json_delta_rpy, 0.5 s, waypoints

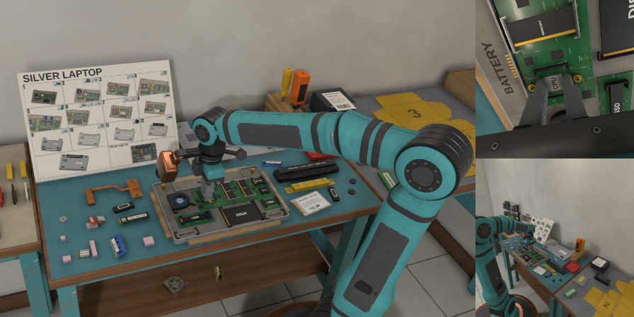R 486 184 29, 0 0 -100, -99 14 0, 21. Camera -431 733 994, 65 -45 -62, -50 -86 11

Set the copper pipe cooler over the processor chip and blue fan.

{"arm": {"position": {"x": 0.3, "y": -0.4, "z": 17.9}, "rotation": {"roll": 0.0, "pitch": 0.1, "yaw": 0.0}, "grip": 0.32}}
